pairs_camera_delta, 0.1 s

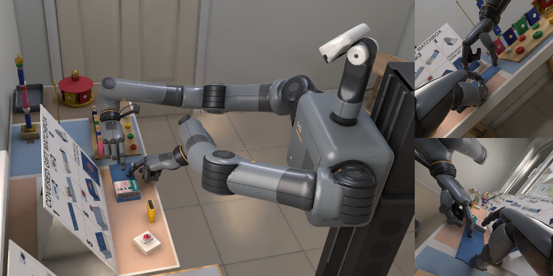R -276 79 1562, 6 98 19, 17 18 -97, 50, tips 17 1 123, 28 91 125, 6 44 75, -13 40 67. L -185 137 1571, -36 78 52, 92 22 31, 0, tips 35 -77 94, 30 -112 120, 6 -40 64, -13 -38 59. Base. Camera 1781, 8 -81 -58

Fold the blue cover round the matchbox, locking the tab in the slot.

R: position x=+1 y=+4 z=-3 rotation rx=-0.2 ry=+0.1 rz=-0.1 thumb thumb_x=+0 thumb_y=+0 thumb_z=+0 index index_x=+0 index_y=+0 index_z=+0 middle middle_x=+0 middle_y=+0 middle_z=+1 ring ring_x=+0 ring_y=+1 ring_z=+0 | L: position x=+1 y=+4 z=+3 rotation rx=-0.2 ry=+1.0 rz=-1.1 index index_x=-1 index_y=+10 index_z=+3 middle middle_x=+0 middle_y=+0 middle_z=+0 ring ring_x=+0 ring_y=+0 ring_z=+0 | base forward=+0 left=+0 turn_left=+0.0
